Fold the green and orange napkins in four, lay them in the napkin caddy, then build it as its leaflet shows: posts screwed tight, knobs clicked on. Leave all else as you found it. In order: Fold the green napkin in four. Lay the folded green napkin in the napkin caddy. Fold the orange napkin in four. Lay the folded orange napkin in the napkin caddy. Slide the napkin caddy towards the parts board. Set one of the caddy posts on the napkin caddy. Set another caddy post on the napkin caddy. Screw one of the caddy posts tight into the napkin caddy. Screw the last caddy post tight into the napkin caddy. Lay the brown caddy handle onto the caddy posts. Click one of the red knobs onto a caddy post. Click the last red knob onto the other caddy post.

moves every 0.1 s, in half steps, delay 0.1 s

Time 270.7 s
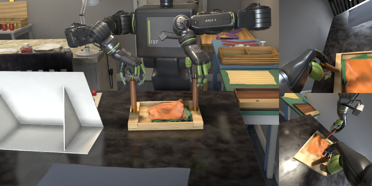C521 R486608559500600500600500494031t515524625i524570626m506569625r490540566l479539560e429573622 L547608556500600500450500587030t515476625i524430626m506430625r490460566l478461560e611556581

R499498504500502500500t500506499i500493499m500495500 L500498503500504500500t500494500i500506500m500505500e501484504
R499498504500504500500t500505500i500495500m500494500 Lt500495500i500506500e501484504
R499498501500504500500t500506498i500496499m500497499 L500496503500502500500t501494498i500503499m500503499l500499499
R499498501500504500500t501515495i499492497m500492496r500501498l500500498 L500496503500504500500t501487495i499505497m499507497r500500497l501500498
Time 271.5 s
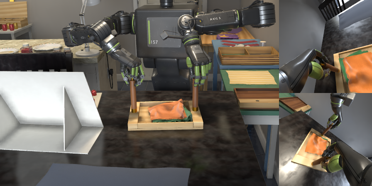C521 R486608559500600500595501468014t515534623i524562625m507564625r490540563l479539557e426572625 L547608556500600500475500597014t515467624i524437625m506439625r490460563l479460556e615554584

R501496504499584499500t502522491i498488496m499488495r500500497e470460532 L501496504500586500500t502479492i498511496m500510496r500500497l500500498
R501496504499584499500t503525490i498487496m499487495r500500497l500500498 L503496503500586500500t501477491i498512496r500499497l500500498
R500496503500586500500i498486495m500486494r500501497l500500498 L501496501500586500500t501475490i498514495m500512495l500500498
R500496503501586499500t503524490i498487495m500487494l500500498e508458497 L503496500499584501500t501476491r500499498l500499498
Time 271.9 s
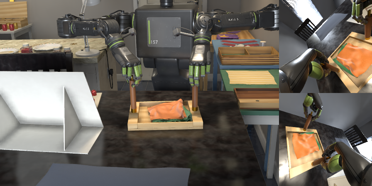C521 R486608559499600500551500414013t515534623i524561625m506563625r490540559l479540554e419562632 L547608556501600500545499589013t516467624i524437625m506439625r490459559l479460553e633560594

R500498503500584497500t503522491i498488496m500488495r500501498l500501498 L503498500500584503500t500478491i498513496m500511495r500499498l500499498
R500498503499584499500t503520492i498489496m499489495e534466475 L503498500501584501500t500479492i498512496m500510495
R500498503500584500500t503519493i498490497r499501499l500501499 L501498501500582500500t499481493i498511496m500509496r500499499l500499499
R499498501500584500500t502518494m499490496r499501499l500501499 L501498501500582500500t499483494r500499499
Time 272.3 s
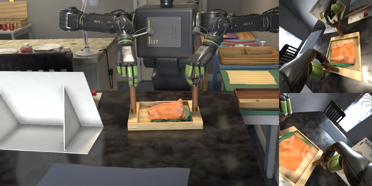C521 R487608559500600500492500400013t516534623i524562625m506563625r490541557l479541552e425555628 L547608556500600500589500546013t516466624i524437625m506439625r490458557l478459551e638564598

R499498501501584499500 L500498500501584499500t499484495i498510497e473526473
R499498501501586499500t501517493m500491496r500501499e533494473 L500500500501588499500t499485495m499509496r499499499e461544463
R499500501503598500500t501514495i498492497m500493497e579488452 L501500501501600499500
R499500501503612503500t501510497i498494498m500495498r500501499l500501500e596486449 L500500503501612499500
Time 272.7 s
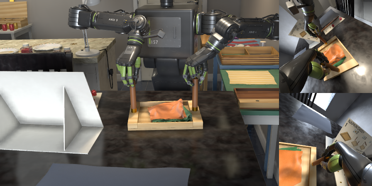C521 R487608559502600499440500420013t516534624i524561625m506562624r490542556l478541551e434553621 L547608556500600499600500490013t516466624i524436625m506438625r490457556l478458551e633569593

R499500501501610501500t501511497e598478459 L500500503503610497500t499486495
R499500504501594501500t501516495i498492498m500494498e586468476 L500500503503596497500
R497500506500556500500t502519493i498491497m500493497 L500500506501558499500t499485495i498511497m500510496
Rt502521492i498489496m500491497e520492497 L501500504501522499500
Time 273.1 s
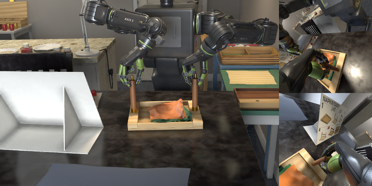C521 R487607558500600500402500482014t516533624i524561625m506562625r490543556l478542551e454548613 L547608555499600500567500426013t515466624i524437625m505439625r489457556l478458551e618571583

R497500506500502500500i498490496m500492497
Rt501520492
Rt501515495i499492498m500494498 Lt501488496i499508497m500507497
R499500504500496500500t500505498i500497499m500498499 L501500504500498497500t500496499i500502499m500503499
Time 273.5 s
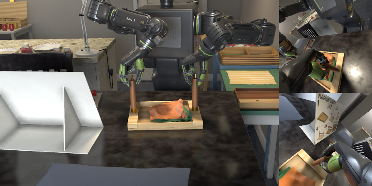C521 R487608559500600499401500486014t516533624i524561625m506562625r490543556l478542551e457547613 L547608556499600500564501423013t514467624i523437625m505438625r489457556l478458551e615571582

Rt500499500i500501500m500501500 L501500504500496497500t500501500i500499500m500499500
R499500504501494499500t500497500i499503500m500503500 Lt500503500i500497500m500497500
R499500504501488499500t500495500i500505500m500505500 L501500504501490499500t500505500i500495500m500495500
R497498503500460500500t499493500i500507500m500507500r500498504l501498503 L500500503500460500500t501508500i500493500m500493500r500500503l501502502
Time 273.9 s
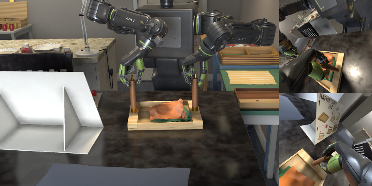C521 R487608559500600500401500483019t516530624i524564625m506564625r490543556l478542551e456547613 L547608556500600500565500424019t513469624i524435625m505435625r489457556l478458551e616571582

R497496503499428501500m500504500r500499504l501497504 L500498503500426500500i500496500m501494500r500501504l501503503e561498533
R499496504499402499500i500503500r500498507l500499503 L500496506500402500500m501497500r500502507l500502505
R500496506499390499500l500499502e412496545 L500494506499388501500m501500500r500501504l500501503
R497496506499394499500r500500504l500500502 L497496506499392501500r500499504l501500502
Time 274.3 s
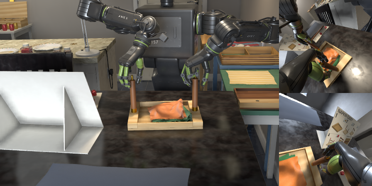C521 R487608559500600500427500432030t515524624i524570625m506569625r490541562l478540555e445545618 L548608556501600500596499473031t514476624i524430625m506429625r490459561l478461555e627570588

R497496503500406500500t500500501r500500502 L496494504500404503500r500500502l501500502
R499498501500412500500m501501501r500500502l500500502e436518541 L497496503500412503500r500500502e528482526
R499498501499414499500r500500502e445514541 L499498501499414501500l500500502
R497498503499414499500l500500502e453512538 L499496504499414501500r500501501l500500502
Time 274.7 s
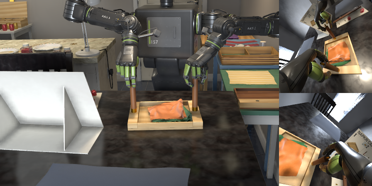C521 R487608559499600501488500401031t515524625i524570625m506570625r490540565l478540557e429547627 L548608556500600500590500543031t514476624i524430625m507430625r490459564l479461558e637568597

R497498503499416499500r500500501 L497496506501416501500r500501501
R497496500499420499500 L496496504501420501500
R497498500500424497500l501500501 L496498501500422500500r500500501
R497498500499424499500e490556493 L496498501500420500500
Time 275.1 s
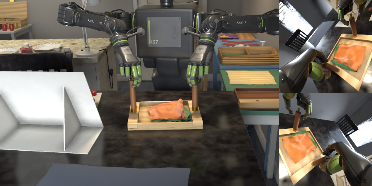C521 R487608559499600500548500412031t515524625i524570625m507570626r490541566l478540558e421551633 L548608556500600500549500587031t514476624i524430625m507430625r490460565l478461559e636565595

R497498500500420500500e501582479 L497498503500416500500
R497498500500416500500l500499501e518600465 L497498503499416499500
R499500501500410500500 L497498503501412499500
R499500501499408501500 L497498503501406499500e411476459
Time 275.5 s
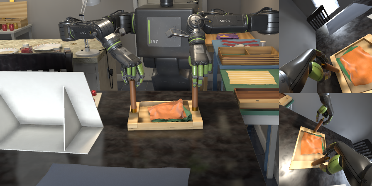C521 R486608559500600501590500455031t515524625i524570625m507570626r490540566l479539560e421567629 L547608556499600499489500599031t514476624i524430625m507430625r490460566l478461559e624562587

R500498503497430500500 L500500503501428499500e431468476
R501496504499468499500 L501496504499466499500
R501496504500492500500
L501498504501500499500
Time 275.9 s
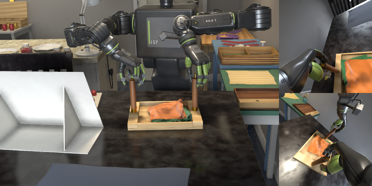C521 R486608559501600500600499494031t515524625i524570625m507570626r490540566l478539560e429572623 L547608556499600499450501587031t514476624i524430625m507430625r490460566l478461559e611557582

hold
Rt500502500m500498500 Lm500501500
R499498501t500506500i500489501m500489500 Lt501489500i500511500m500511500
R499498501499502501500 L500498503500502500500e499492501
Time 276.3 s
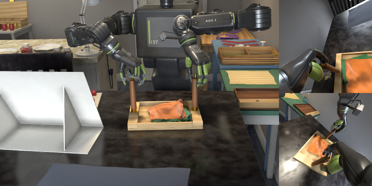C521 R486608559500600500600500494026t515526625i524568626m507567626r490540566l478539560e429572622 L547608556500600500451500587026t515474624i524432625m507433625r490460566l478461559e611557581

R500498503499504501500t500505500i500494500m500494500 L499498504500504500500t501499500i499500500m500501500e500484503
R499498504500504500500t500505500i500497499m499499499 L500496503t501493498i499501499m499501498r500500499l501500499e501482504
R497498503500504500500t500501500i499496499m499497499 L500498503500504500500t502480493i499507497m499507496r500500497l501500497
R500498503500504500500t501509497i499491498m499492497r500500499l501501499 Lt503467486i498517494m499516493
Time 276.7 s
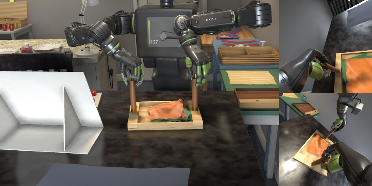C521 R486608559500600500600500492017t515531625i524562626m506563626r490540566l478539560e429572623 L547608556500600500452500588017t516469624i523436625m506438624r490460565l479461559e611554582

R500498503500524500500t502517494i498487496m500488495r500500497l501500497 L500496500500524500500t503470487r500500497l501500497
R497498503500558500500t502521492i498487495m500488494l501500497 L500496500500558500500r500500497l501499497
R497496503500578500500t502519493i497489496m500489495r500500497l501500497e455476542 L501496501500580500500
R499496504499584499500t502517494i497490497m499490496r500500497l501500497 L501498504500586500500r500500497l500500498
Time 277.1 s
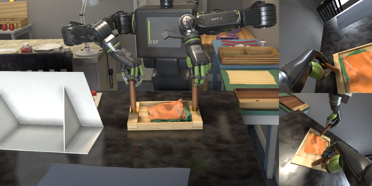C521 R486608559499600500590501457013t515532624i525559626m507561625r490540563l479539557e423570628 L547608556500600501487500599013t516467623i523438625m506440624r490460561l479460555e620556586

R499496504499586499500r500500497 L501498504500586500500l500500498
R499496504499586499500i498489496r500500497l500500498 L501498504500588500500r500499497
R499498504500586500500e500456506 L501498504499586501500
R499498504500586500500t502516495i498490496r500501497l500501498e514450494 L503498503499586501500i498516494r500499498l500499499
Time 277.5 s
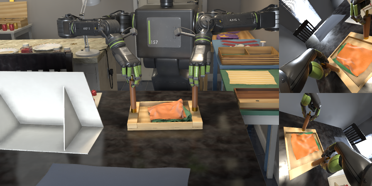C521 R486608559500600500555500416013t515532624i524559626m506561626r490540560l479539554e419564632 L547608556501600500542500591013t516467623i523437625m506440624r490459558l479460553e631560593

R501498504500584500500 L503498503500586500500
R501498504500584500500r500501498l500501498 L501498501500584500500
R500498503500582500500t503516495r499501498 L501498501500582500500r500499499l500499499
R499498501500582500500l500501499e551480461 L500498500500584500500
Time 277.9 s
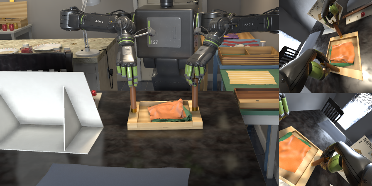C521 R487608559500600500495500400013t514531624i525559626m506561626r490541557l479540552e424556629 L547608556500600499588500548012t517466623i524437625m506440624r490459557l478459552e638563598

R499498501500584500500 L500500500501586499500e470534470
R500498503500592500500t503517495r500502499l500501499 L500500503501590499500e456550459
R499498501501604499500 L500500503503604497500
R499500501501610499500e592488454 L500502503503614497500
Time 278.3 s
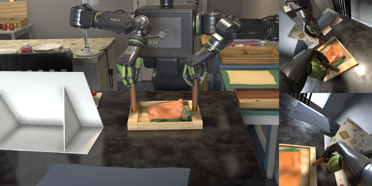C521 R487608559500600500434500424013t512531624i525558625m506561626r490543556l478541551e436553620 L547608556500600499599500485012t517466623i524437625m505440624r490458556l478459551e633570593

R499500501501606501500t509517495i498493498m500491496e595474465 L500502506501608499500
R499498504501584501500e581466479 L500500506501586499500e428494462
R499498504500546500500t512516495i498495498 L503500506503548497500
Rt510515496i498496499 Lt500473488i497518494r499499499
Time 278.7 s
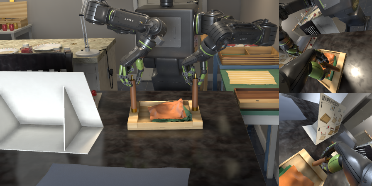C521 R487608558500600500402500483013t513531624i524555625m507562626r490543556l478542551e454548613 L547608555499600500566501425012t518466623i524436625m505441624r490458556l478459551e617571583

R500498506500502500500t504514496i499499499
Rt498515495i499498499m499490496
Rt495509497i500499500m499492497
Rt494508497i500500501 Lt498474489
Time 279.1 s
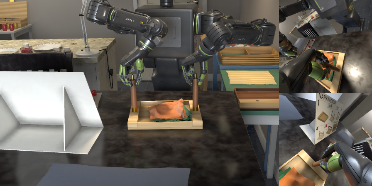C521 R487608559500600500401500485008t521534624i523554624m506561625r490543556l478542551e456547613 L547608555499600500564501423012t518466623i524437625m505441624r490457556l478459551e615571582

L501500504
R499496504t494507498i500501500
Rt493505499i500499499m500494498 Lt498475489i497517493m500511495
Rt493503499i500500499m500495498l500500501
Rt494505498i500499500r500500501
Rt494506498
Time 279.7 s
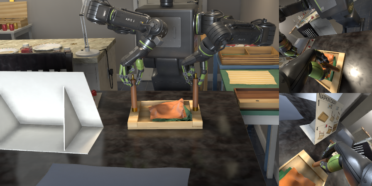C521 R487608559500600500401500485009t518533624i523554624m506560626r490543556l478542551e456547613 L547608556499600500564500423012t518466623i524437625m505441624r490457556l478459551e615571582

Rt496509497i500498499m500494497 Lt498473489
Rt497510497r500500499
R500496506t499505499i500499500m500497499 Lt498486495i498509497m501506497
R500496508500498500500t500499500i500502501m500500501r500501500 L501500504499498499500t500500499i500501500m500501500
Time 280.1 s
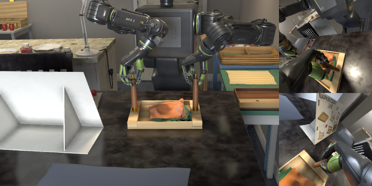C521 R487608559500600500401500485008t516533624i523552623m506560625r490543556l478542551e456547613 L547608556499600500564500423012t517466623i524437625m505441624r490457556l478459551e615571582

R501496510500496500500t500497500i500504501m500502500r500500501 Lt500502500i500498500m500498500
R501498510500496500500t499495500i500506501m500504500 L501500504500498500500t500504500i500496500m499496500
R503498511500486500500t498489500i500515501m500510499r500499502l500500501 L501500504501478499500t500510501i500491500m500490501r500501502l500501501
R501498510500468500500t498488500i501515501m500511499r500498504e480488511 L500498506500446500500t499510501i499491500m501489501r501503503l501503503
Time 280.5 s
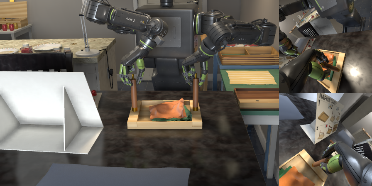C521 R488608560500600500402500482017t517529624i523557625m506564626r490543557l478542552e456547613 L548608556499600500566500425019t517470623i524433625m505437624r490457556l478459551e616571582

R500498508499450499500t499494500m500507499r500500504l501497504e466486517 L500496506500418500500t498507501i499497500r500502506l501502505
R499496507499438499500t499499500m500502500r500498505l501499503 L500496506499400501500m501497500r500501504
R499496504500436500500i500502500r500499505l501499505 L499496504499396501500l500500502
R497498503499438501500r500498503 L497496503499400501500r500500502l500499503e554486543
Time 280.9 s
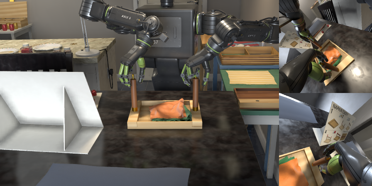C521 R488608561500600500419500441036t515521624i524571625m506572625r490541563l479540556e446544618 L548608556501600500599499488035t515478625i524428625m506428625r490460562l478461556e632571592

R497498503499442499500r500500502l501499503 L497496503500406503500r500500502
R497498503499444499500r500500501l500500502e455500525 L497496506500410503500r500500502
R497498503500446500500r500500501l500500501 L497496506499414501500r500500502l500500501
R497498503500446500500l500500501 L496496504499414501500r500500502
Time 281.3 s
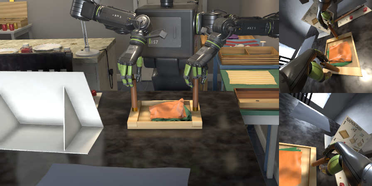C521 R488607561500600500447500415036t515521624i524572625m506572625r490540566l479539559e438544622 L548608556500600500588500547035t515478625i524428625m506428625r490460564l478460558e638568597

R497498503500446500500 L497496503501412501500r500500502
R499498501499444499500e460510528 L497496503500410500500l501501501
R500498503499438499500 L496498501500400500500
R497498503500436500500 L494498503500394500500
